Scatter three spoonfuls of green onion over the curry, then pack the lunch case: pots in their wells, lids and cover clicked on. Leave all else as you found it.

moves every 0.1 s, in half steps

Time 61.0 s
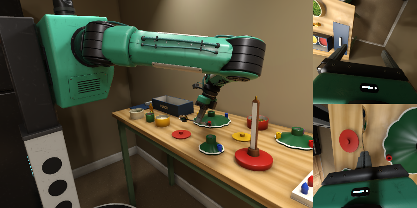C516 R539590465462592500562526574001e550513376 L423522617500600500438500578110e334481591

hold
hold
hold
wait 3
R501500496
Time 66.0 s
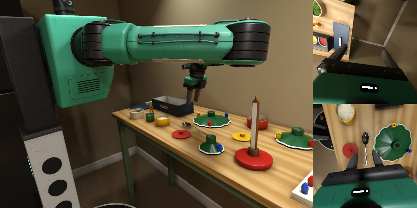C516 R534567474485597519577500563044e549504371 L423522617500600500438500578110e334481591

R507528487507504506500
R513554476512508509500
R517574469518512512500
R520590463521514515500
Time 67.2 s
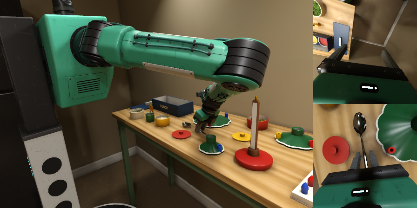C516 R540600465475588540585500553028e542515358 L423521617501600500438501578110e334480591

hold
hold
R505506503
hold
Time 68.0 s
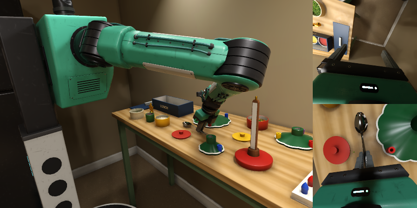C516 R540599465475588540585500553009e542515358 L423522617500600500438500578110e334481591

R475440521495492497500
R453424537493488496500
R438426552491482494500
R428442562489478492500e535494579
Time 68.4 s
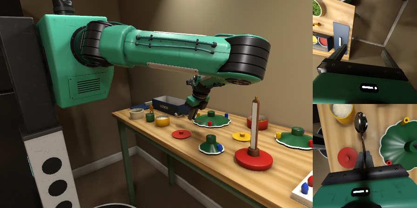C516 R530585474475591532579500562009e545512364 L423521617500600500438500578110e334481591

R420460569489476492500e536502602
R417474573490476490500e533506617
R415482572490474490500e526510628
R415484572490474490500e521502635
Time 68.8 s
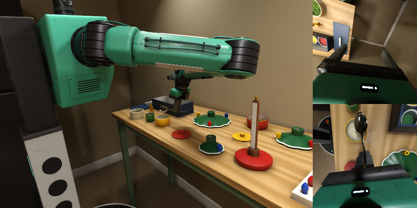C516 R515581487477595522568500573009e552513387 L423522617500600500438500578110e334480591

R415484574490474488500
R417484575492474488500
R419484575492474488500
R419484573493474486500
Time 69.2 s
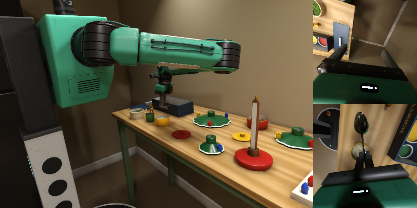C516 R496577506483598510551500586009e553513417 L423522617500600500438500578110e334481591

R417484573493474486500
R417482573495476487500
R419482573495476487500
R421484573497474485500
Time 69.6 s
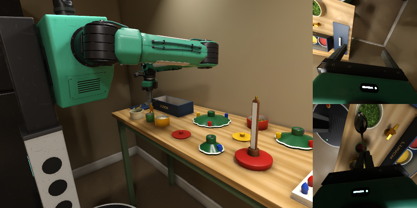C516 R479574522493600502534500594009e545510446 L423522617500600500438500578110e334481591

R421484573497474485500
R426484568497478487500
R445486550498484489500
R465490531501488494500
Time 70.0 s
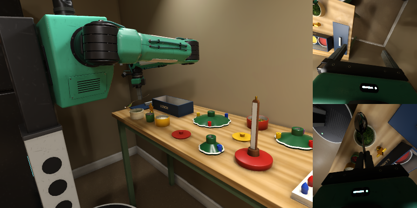C516 R466572534501600499521501598009e531507468 L423522617501600500438501578110e334480591

R485496513
hold
R500498498500500500500
hold
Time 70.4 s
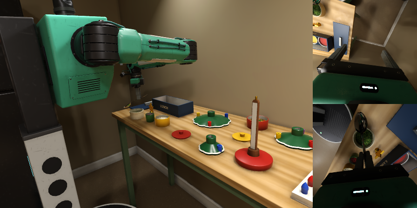C516 R464571536502600500518500598009e529506471 L423521617500600500438500578110e334480591

R498498498
hold
hold
hold
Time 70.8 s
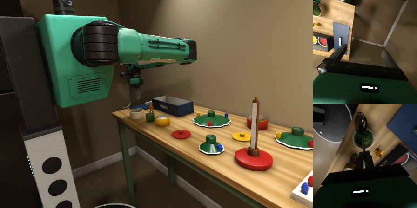C516 R464571536502600500518500598009e529506471 L423522617500600500438501578110e334480591

hold
R509502496
R520508494
R535516491
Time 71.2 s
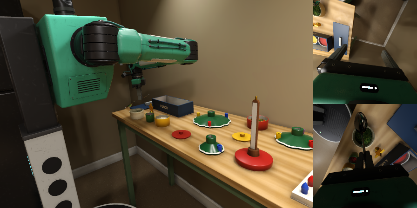C516 R467573536502600500518500598009e530507469 L423522617501600500438501578110e334480591

R541522488
R533524490
R515522495
R505512497
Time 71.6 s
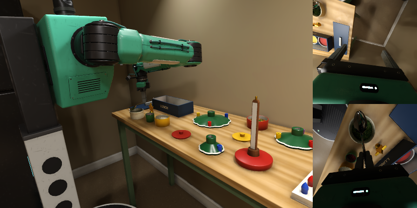C516 R472577535502600500518500598009e533509465 L423522617500600500438500578110e334480591

R500502498500500498500
R500490498499500494500
R503478496498500489500
R503464496496500481500
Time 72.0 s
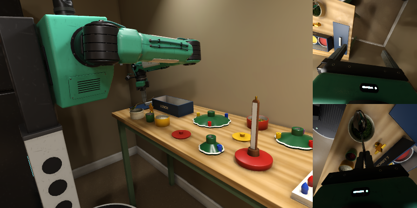C516 R473575535507600499518500598009e532507467 L423522617500600500438501578110e334481591

R505456495494500472500
R505458497493500464500
R507464495494500462500
R507466495494500462500
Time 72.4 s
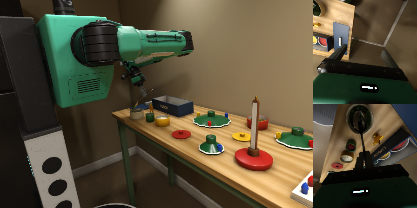C516 R474567534532594494518500598009e526497475 L423522617500600500438501578110e334481591

R507468495494500462500
R505478497494500462500
R503494496493500466500
R501518496495500474500
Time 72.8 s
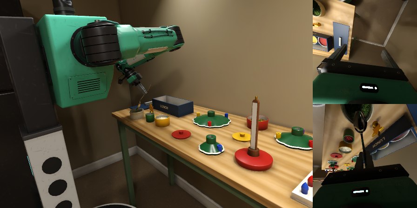C516 R475564534553584490518500598009e516490483 L423522617500600500438501578110e334480591

R501538496499500485500
R505544495502500502500
R509540496503500517500
R511536494506500530500
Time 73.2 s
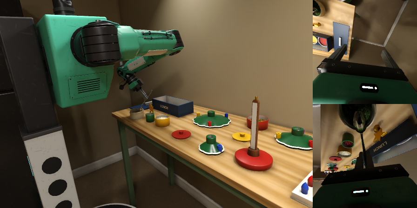C516 R477573534552585490518500598009e515495484 L423522617500600500438501578110e334480591

R511532494507500536500
R509532496508500539500
R503530496508500539500
R494530499508500539500
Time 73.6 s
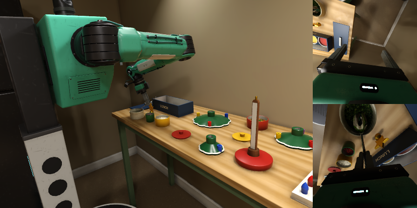C516 R478580534527596495518500598009e526502474 L423522617500600500438501578110e334480591

R492528500506500538500
R496528499506500538500
R505526497508500539500
R509522494508500539500
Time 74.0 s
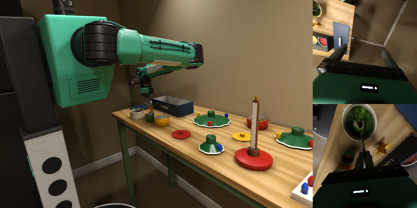C516 R478586534499600500518500598009e534511463 L423522617501600500438501578110e334481591

R511516494508500539500
R509512496508500539500
R509510498508500539500
R507510497508500539500
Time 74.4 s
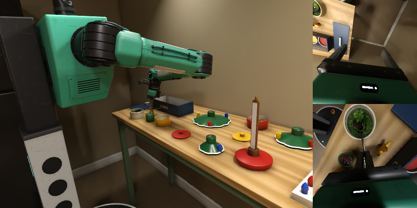C516 R480589533471596505518500598009e540521451 L423522617501600500438501578110e334481591

R505512495506500538500
R503514495506500538500
R503512496507500536500
R502498498507502526500
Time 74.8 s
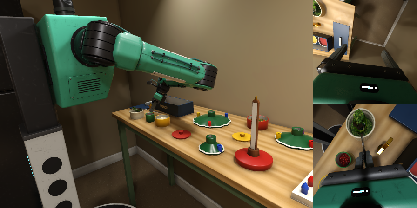C516 R481592533447584510518500598009e541531441 L423522617500600500438501578110e334481591

R503482496505502515500
R515466485501502506500
R534456474500504502500
R557446461500508500500
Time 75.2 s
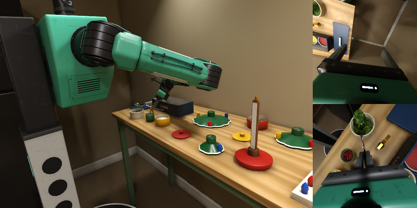C516 R486585530444582512521500598009e543531435 L423522617501600500438501578110e334481591

R571440452500512500500
R581444445500514500500
R586456440498514500500e529464422
R592470440498514498500
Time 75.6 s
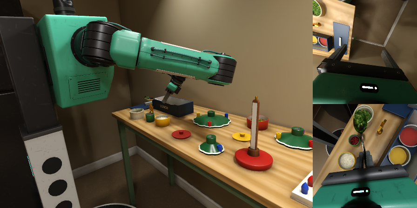C516 R503575519446582518531500595009e550524419 L423522617500600500438501578110e334481591

R595486438500514498500
R595498438500514500500
R597502437498516500500
R597504437498516498500
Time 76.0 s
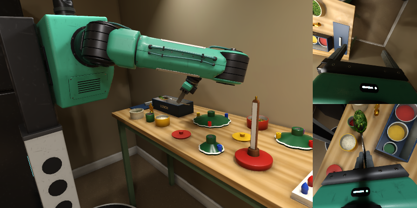C516 R523574506449583523541500591009e552520402 L423522617500600500438501578110e334481591

R595504436500514498500
R595504436500514498500
R597504437498516498500e497484446
R597504437498516498500e496482450
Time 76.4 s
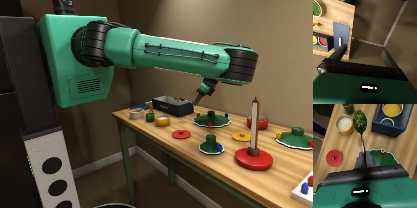C516 R544576493452583528551500586009e551518388 L423521617501600500438501578110e334481591

R597502437498516498500
R595502436498516498500
R595504436500516498500
R597504437500514498500
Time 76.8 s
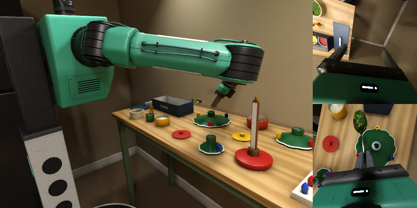C516 R564577480457584533561500580009e550516378 L423522617500600500438501578110e334481591

R597504437498514498500
R595504436498516500500
R595504436498516500500
R597502437498516498500e502492500
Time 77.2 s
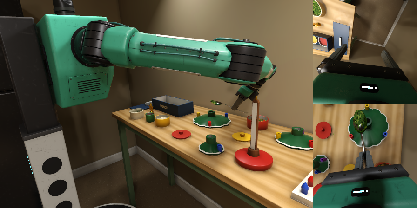C516 R582578468460584536568500573009e549515374 L423522617500600500438500578110e334481591

R595502438498516498500
R595502438498516498500
R595504438498514498500
R597502437498514498500
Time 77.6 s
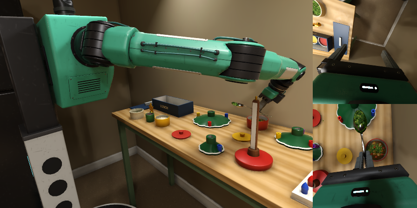C516 R605579454466585540576501565009e549514376 L423521617500600500438500578110e334481591

R593502438498516498500
R583504446498514498500
R569504455498512498500
R547506471498508498500
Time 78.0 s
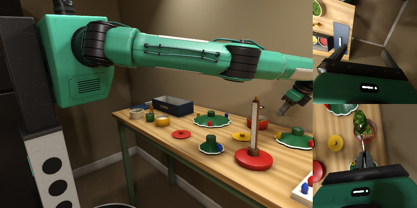C516 R622580443470586542582500557009e552515386 L423521617500600500438500578110e334481591

R526506483
R510502492
hold
hold
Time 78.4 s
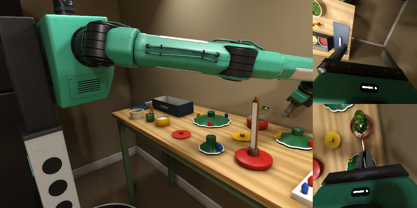C516 R625581441471586542583500556009e552515391 L423521617500600500438500578110e334481591

hold
hold
hold
hold
R494498501
